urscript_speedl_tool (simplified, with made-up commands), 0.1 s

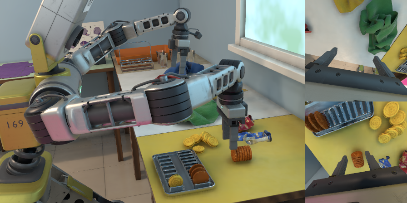R 193 444 826, 0 100 -1, -10 0 100, 54. L 80 333 1282, -14 99 -3, 21 0 -98, 110. Base. Camera 514, -3 35 94, 100 7 0

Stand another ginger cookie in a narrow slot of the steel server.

right: speedl(in_tool([-0.004, -0.002, 0.066, 0.00, 0.00, 0.04]), a=5)
right: rq_move(129)
left: speedl(in_tool([0.000, 0.000, 0.000, 0.00, 0.00, 0.00]), a=5)
left: rq_move(0)
set_base([0.000, 0.000, 0.00])
